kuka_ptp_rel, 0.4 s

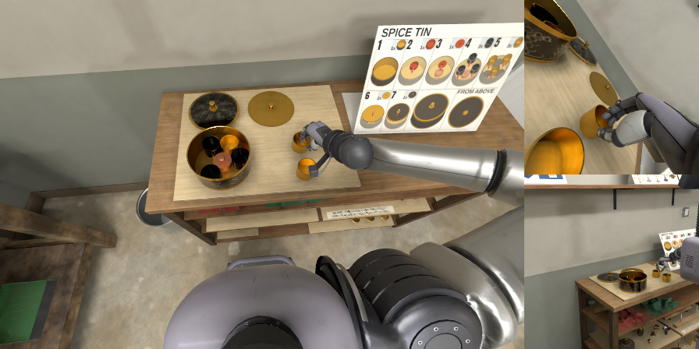R joints 124 74 30 132 20 35 -100, 458 -170 70, 25 8 -97, 92 30 26, 13, tips 13 27 105, 20 52 106, 5 51 105, -8 34 55. Torso joints 791. Base. Head -5 64. Camera 112 -7 593, 44 -4 -90, -9 -100 0

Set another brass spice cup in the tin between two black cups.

PTP_REL {A1 -2.83, A2 -0.99, A3 0.55, A4 -1.37, A5 -2.86, A6 -1.17, A7 2.32}
GRIP(12.9)
